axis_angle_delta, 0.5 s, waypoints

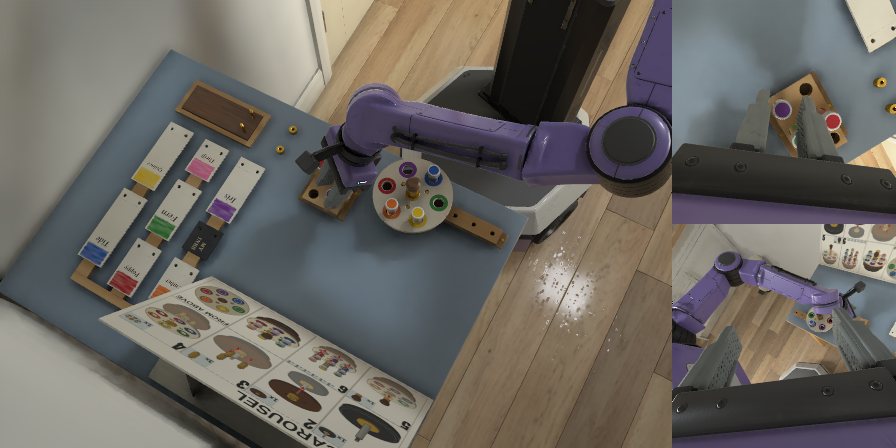R 356 -66 582, 24 75 -61, 83 -49 -27, 94. L 551 48 81, 38 -16 -91, -38 -93 0, 30. Camera 775 456 1137, -17 -31 -93, -75 66 -9

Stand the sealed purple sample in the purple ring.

right position: 0.0 0.0 0.0
left position: 0.0 0.0 -1.3; rotation: 0.00 -0.98 0.20 0.1
